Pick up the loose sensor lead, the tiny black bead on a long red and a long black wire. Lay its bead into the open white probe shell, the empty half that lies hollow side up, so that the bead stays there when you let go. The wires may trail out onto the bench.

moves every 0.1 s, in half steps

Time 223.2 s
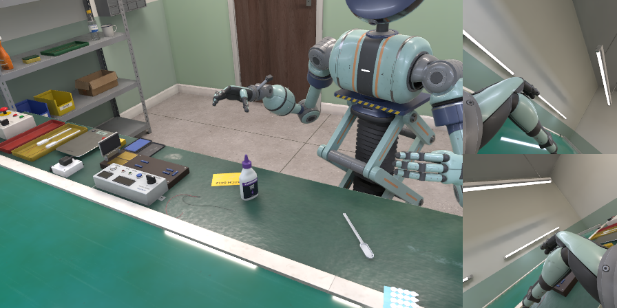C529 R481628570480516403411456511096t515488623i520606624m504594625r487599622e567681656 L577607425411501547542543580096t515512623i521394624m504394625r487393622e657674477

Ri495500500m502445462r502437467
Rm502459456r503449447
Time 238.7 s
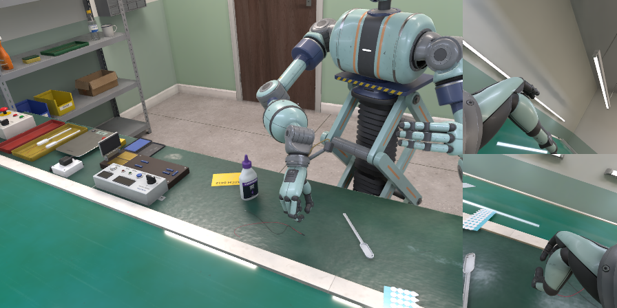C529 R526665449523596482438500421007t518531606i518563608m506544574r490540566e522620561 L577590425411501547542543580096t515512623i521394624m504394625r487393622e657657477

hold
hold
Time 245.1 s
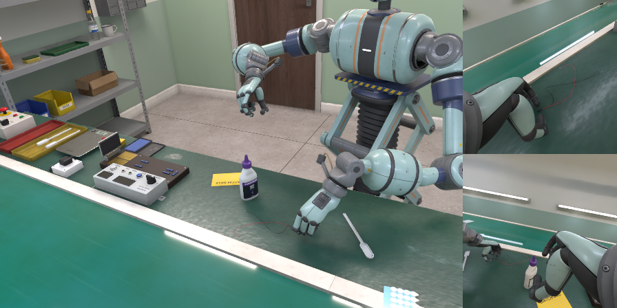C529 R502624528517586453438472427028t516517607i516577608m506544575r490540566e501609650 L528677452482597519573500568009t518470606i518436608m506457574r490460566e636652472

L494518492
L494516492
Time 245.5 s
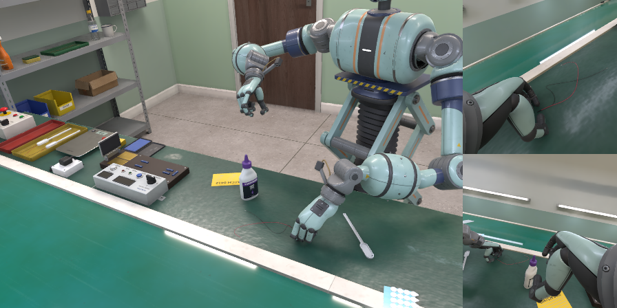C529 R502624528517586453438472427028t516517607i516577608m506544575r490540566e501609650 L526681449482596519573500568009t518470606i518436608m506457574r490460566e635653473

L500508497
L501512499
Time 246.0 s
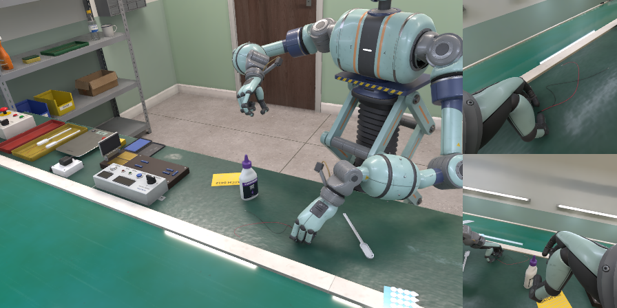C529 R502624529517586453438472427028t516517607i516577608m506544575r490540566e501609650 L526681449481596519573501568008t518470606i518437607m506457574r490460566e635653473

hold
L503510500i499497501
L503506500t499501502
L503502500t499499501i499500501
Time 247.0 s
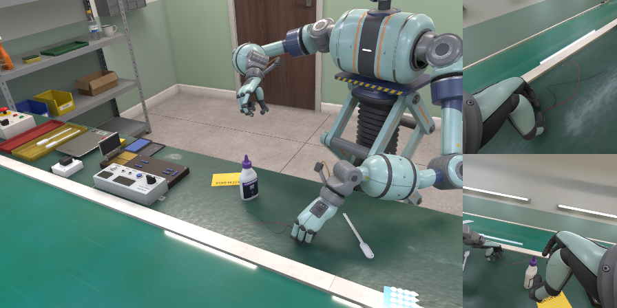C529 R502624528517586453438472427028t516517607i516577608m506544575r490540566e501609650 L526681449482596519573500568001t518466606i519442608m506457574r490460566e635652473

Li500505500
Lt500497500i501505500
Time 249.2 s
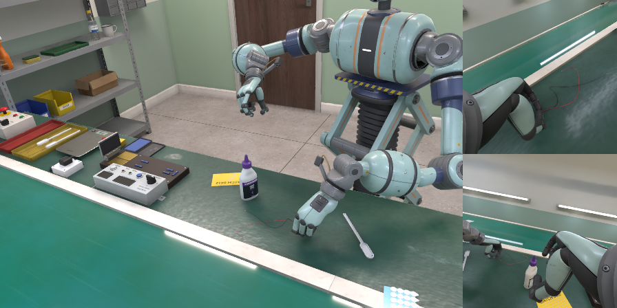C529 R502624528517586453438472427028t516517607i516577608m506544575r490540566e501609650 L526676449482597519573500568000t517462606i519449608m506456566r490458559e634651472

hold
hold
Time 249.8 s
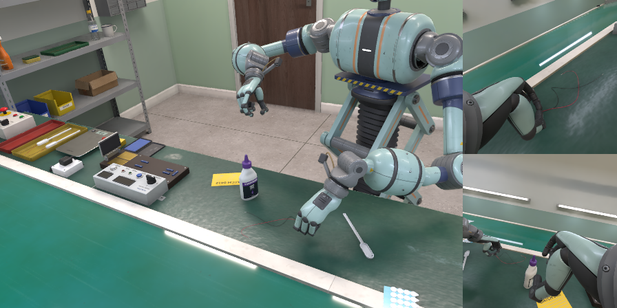C529 R502624528517586453438472427028t516517607i516577608m506544575r490540566e501609650 L528673448483597519575500566000t517462606i520449608m506456568r490458560e637650469

L562458463500530500500
L571468457500534500500
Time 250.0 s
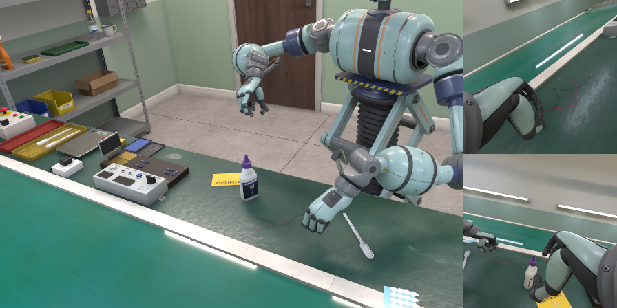C529 R502624528517586453438472427028t516517607i516577608m506544575r490540566e501609650 L535668443485597521583500556000t517462606i520449608m506456568r490458561e642646465

L573484457500536500500
L572494456501536501500
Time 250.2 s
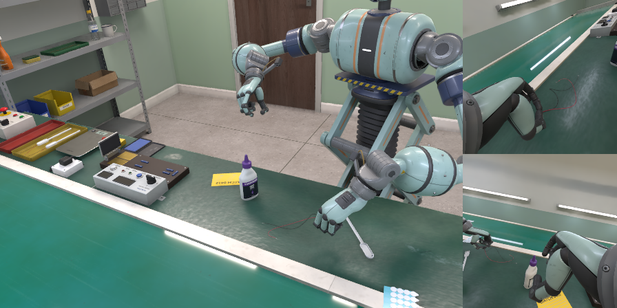C529 R502624528517586453438472427028t516517607i516577608m506544575r490540566e501609650 L543666439489597522590500545000t517462606i520449608m506456568r490458561e649643461

L573498455501536501500
L576504455501534499500
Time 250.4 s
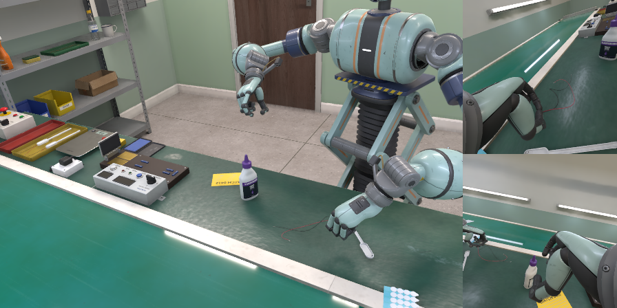C529 R502624528517586453438472427028t516517607i516577608m506544575r490540566e501609650 L551666434491597524595501532000t517462606i520449608m506456568r490458561e655639459

L578508456501532499500
L565510463501524501500
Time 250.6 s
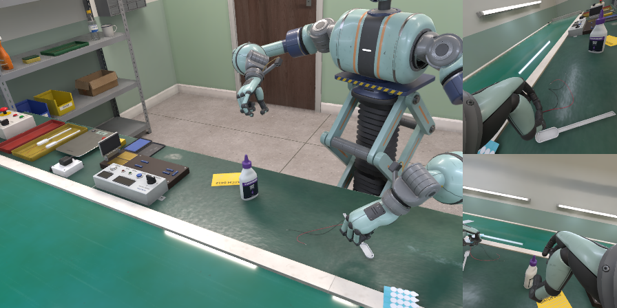C529 R502624528517586453438472427028t516517607i516577608m506544575r490540566e501609650 L559667429495597525598500521000t517462606i520449608m506456568r490458561e659637457

L548510474500516500500
L531508486500510500500
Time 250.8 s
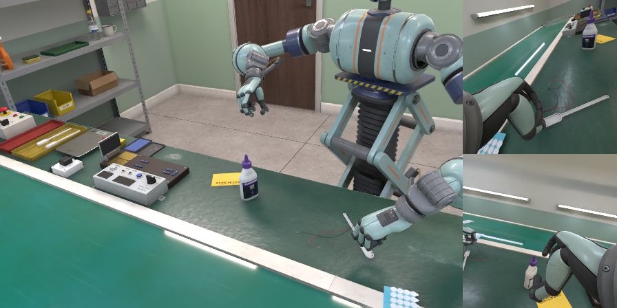C529 R502624528517586453438472427028t516517607i516577608m506544575r490540566e501609650 L563668426495597525599501516000t517462606i520449608m506456568r490458561e661635457

L517504494
L507500499
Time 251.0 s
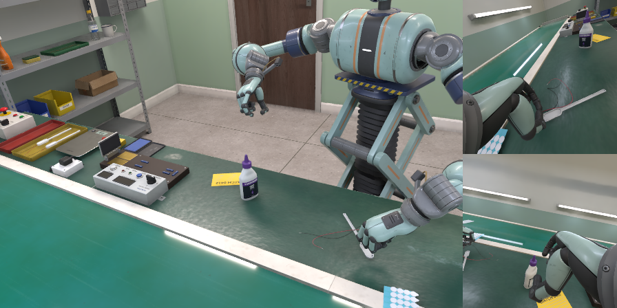C529 R502624528517586453438472427028t516517607i516577608m506544575r490540566e501609650 L566669425496597526599501512000t517462606i520449608m506456568r490458561e662635457

L504498499
hold
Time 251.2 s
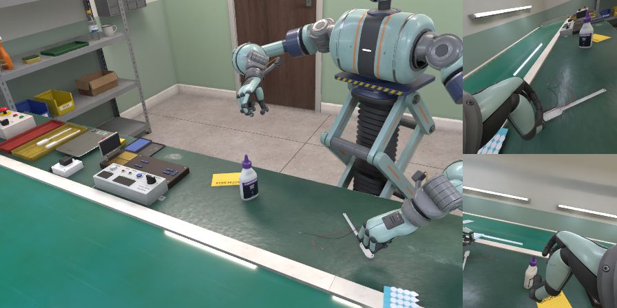C529 R502624528517586453438472427028t516517607i516577608m506544575r490540566e501609650 L566669424496597526599500512000t517462606i520449608m506456568r490458561e662635457

hold
L503498503
hold
L503500503
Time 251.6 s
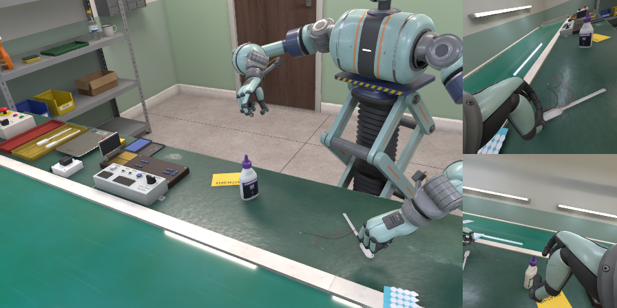C529 R502624528517586453438472427028t516517607i516577608m506544575r490540566e501609650 L566669424496597526599500512000t517462606i520449608m506456568r490458561e662635457

L500506506500496500500
L496514510500492500500
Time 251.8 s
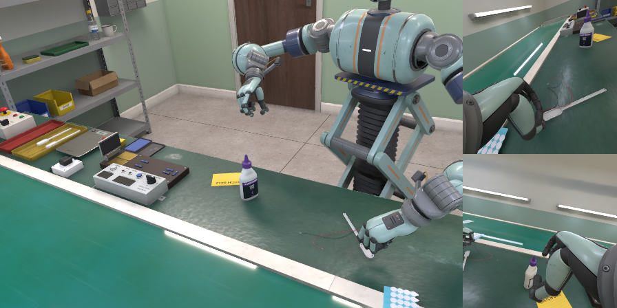C529 R502624528517586453438472427028t516517607i516577608m506544575r490540566e501609650 L566669424496597526599500513000t517462606i520449608m506456568r490458561e662635457

L492526514500488500500
L490532516500486500500
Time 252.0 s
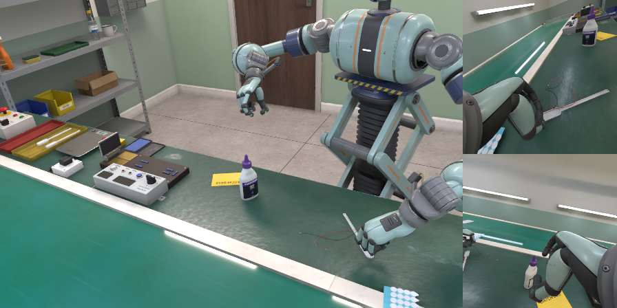C529 R502624528517586453438472427028t516517607i516577608m506544575r490540566e501609650 L565672426495597526598500518000t517462606i520449608m506456568r490458561e663637458

L493528513500490500500
L497522508499494501500
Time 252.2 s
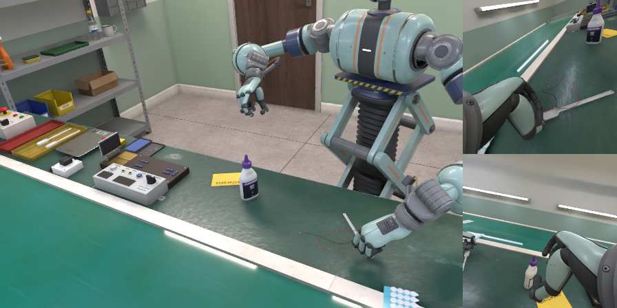C529 R502624528517586453438472427028t516517607i516577608m506544575r490540566e501609650 L564676427494597526598500522000t517462606i520449608m506456568r490458561e663638460

L501516504
L503510503
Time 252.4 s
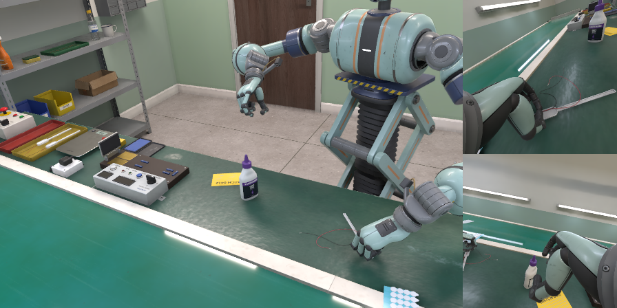C529 R502624528517586453438472427028t516517607i516577608m506544575r490540566e501609650 L563678427493597525597501523000t517462606i520449608m506456568r490458561e663639460

hold
L501502501
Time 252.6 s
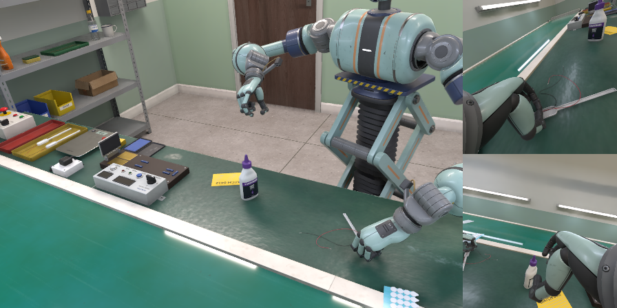C529 R502624528517586453438472427028t516517607i516577608m506544575r490540566e501609650 L563678427494597525597501523000t517462606i520449608m506456568r490458561e663640460

hold
hold
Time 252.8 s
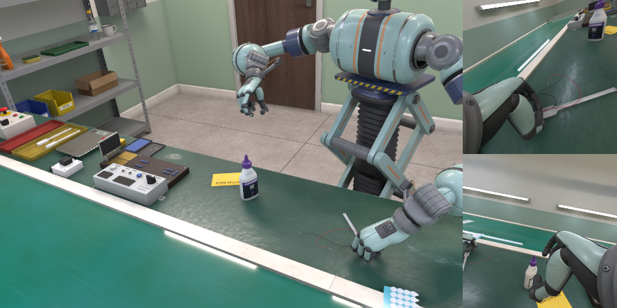C529 R502624528517586453438472427028t516517607i516577608m506544575r490540566e501609650 L563679427494597525597501523000t517462606i520449608m506456568r490458561e663640461

hold
Lt500499499i500501499
L504498501t500499500i500501500
Lt500501500i500499500
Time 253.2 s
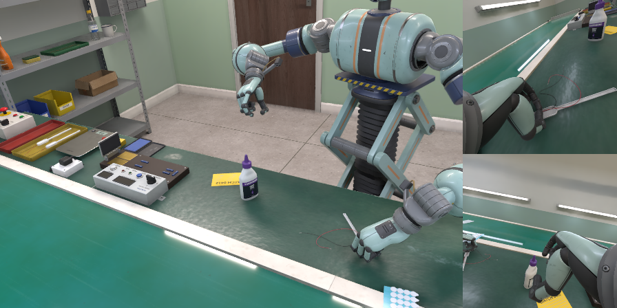C529 R502624528517586453438472427028t516517607i516577608m506544575r490540566e501609650 L563679427494597525597501523000t517462606i520449608m506456568r490458561e663640461

Lt500502500i500497500m500500501r500500501
Lt500506500i499492500m500501503r500501503
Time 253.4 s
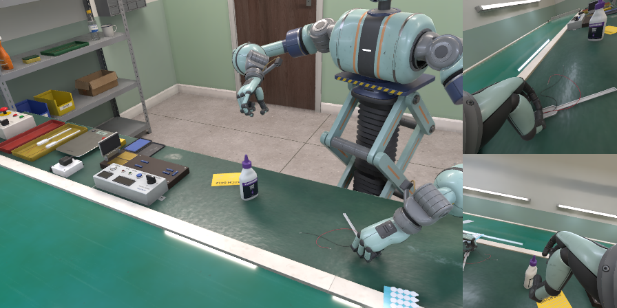C529 R502624528517586453438472427028t516517607i516577608m506544575r490540566e501609650 L563679427493597525597501523000t517463606i520448608m506456568r490458561e663640461

Lt500506501i498492500m500501504r500501504
Lt500503500m500500504
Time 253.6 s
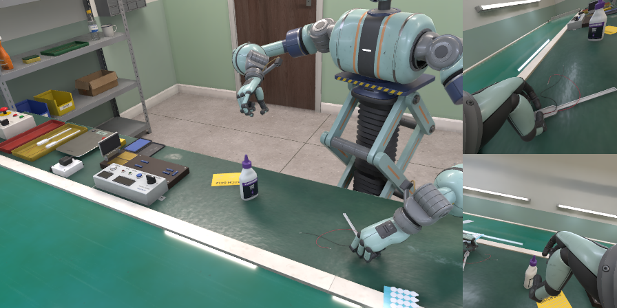C529 R502624528517586453438472427028t516517607i516577608m506544575r490540566e501609650 L563679427493597525597501523000t517466606i519444608m506456570r490459563e663640461

Lm500500503r500500502
Lt501499500
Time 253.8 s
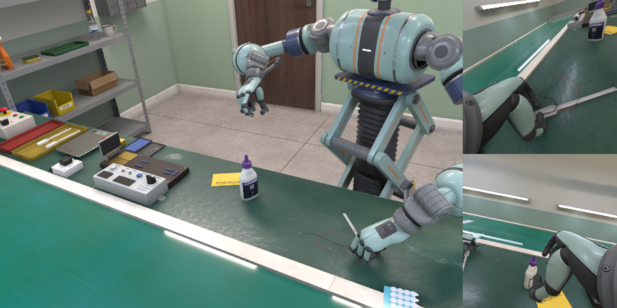C529 R502624528517586453438472427028t516517607i516577608m506544575r490540566e501609650 L563679427494597525597501523003t518467606i518440608m506457574r490459565e663640461

Lt500499500r500500501
Lm500500501
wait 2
L503488503t500504500i499496500
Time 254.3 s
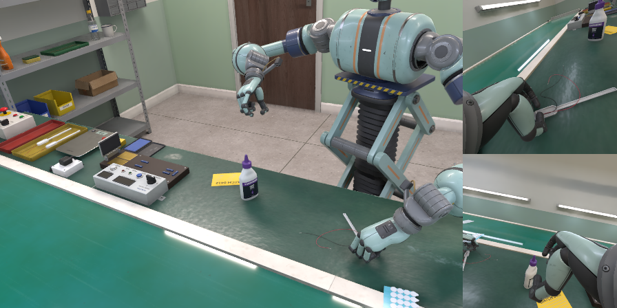C529 R502624528517586453438472427028t516517607i516577608m506544575r490540566e501609650 L563679427494597525597501523003t517467606i518440608m506457574r490459566e663640461

L504476501t500507500i499493500
L506462497t500510501i499490499
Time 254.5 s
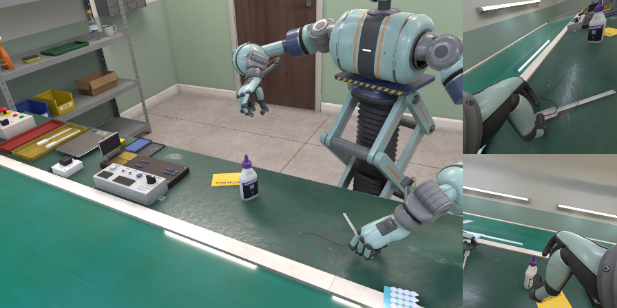C529 R502624528517586453438472427028t516517607i516577608m506544575r490540566e501609650 L564676427494597525597501523010t517471606i517435608m506457574r490459566e663639460

L508454494t499511501i499490499
L517446486i499493500
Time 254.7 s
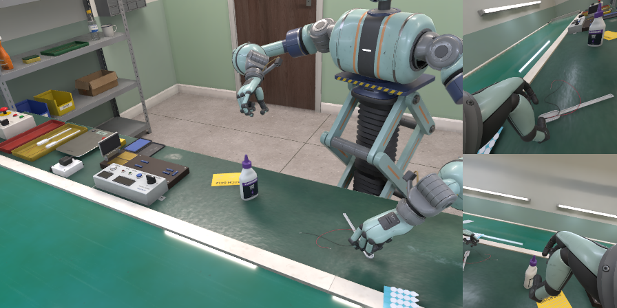C529 R502624528517586453438472427028t516517607i516577608m506544575r490540566e501609650 L564671426494597525597501523021t517478607i517428607m506457574r490459566e664637459

L525442477t499504499
L530440470t500501499
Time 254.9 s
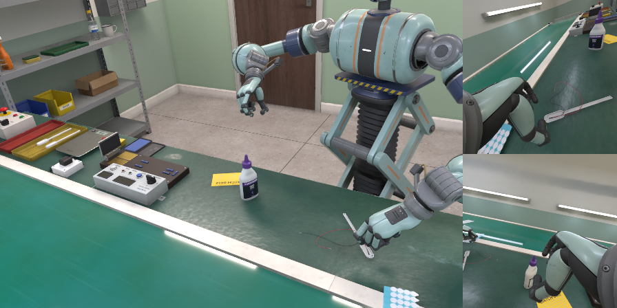C529 R502624528517586453438472427028t516517607i516577608m506544575r490540566e501609650 L566666424494597525597501523023t516480607i516426608m506457574r490459566e665634457

L530444470
L525454475
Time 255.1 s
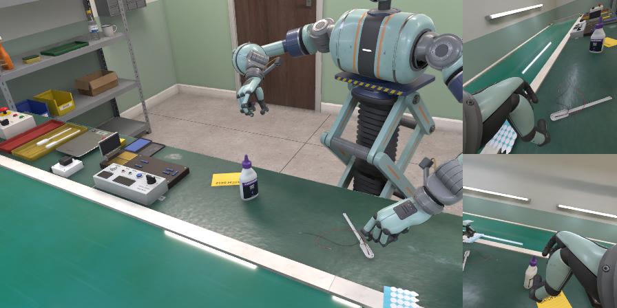C529 R502624528517586453438472427028t516517607i516577608m506544575r490540566e501609650 L570659420493597525597501523024t516480606i516426608m506457574r490459566e666631455

L520468483
L513482493
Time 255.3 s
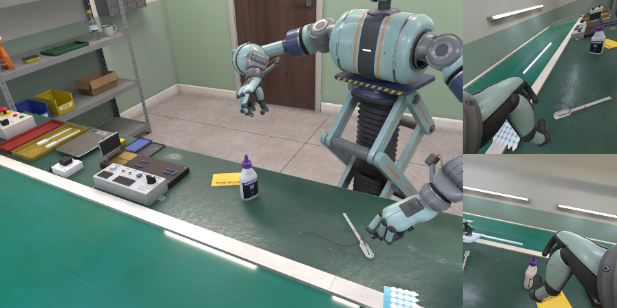C529 R502624528517586453438472427028t516517607i516577608m506544575r490540566e501609650 L572656418494597525597501523024t516480606i516426608m506457574r490459566e667629454

hold
hold
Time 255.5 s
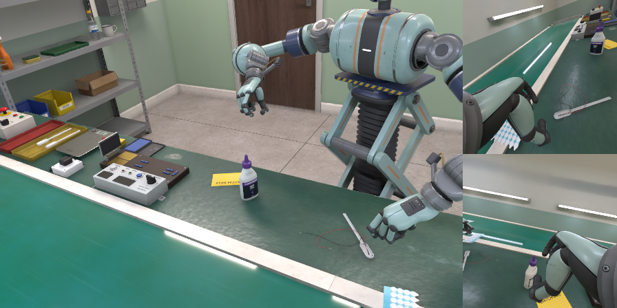C529 R502624528517586453438472427028t516517607i516577608m506544575r490540566e501609650 L572656418493597525597501523024t516480606i516426608m506457574r490459566e667629454

hold
hold
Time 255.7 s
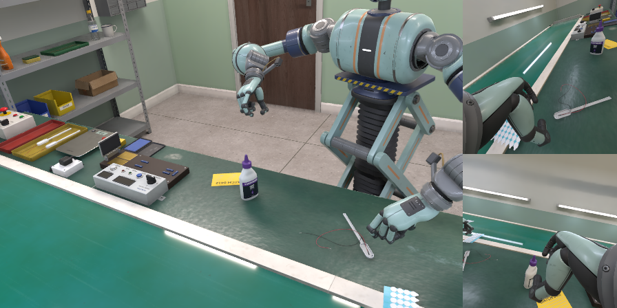C529 R502624528517586453438472427028t516517607i516577608m506544575r490540566e501609650 L572656418494597525597501523024t516480606i516426608m506457574r490459566e667629454

hold
hold
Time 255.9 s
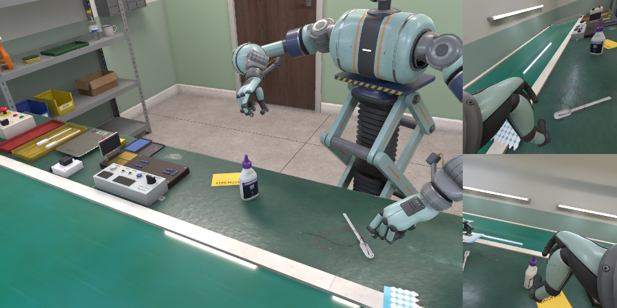C529 R502624528517586453438472427028t516517607i516577608m506544575r490540566e501609650 L572656418494597525597501523024t516480606i516426608m506457574r490459566e667629454

hold
hold
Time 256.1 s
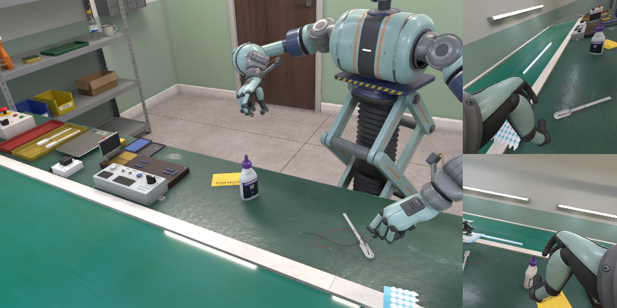C529 R502624528517586453438472427028t516517607i516577608m506544575r490540566e501609650 L572656418494597525597501523024t516480606i516426608m506457574r490459566e667629454

done
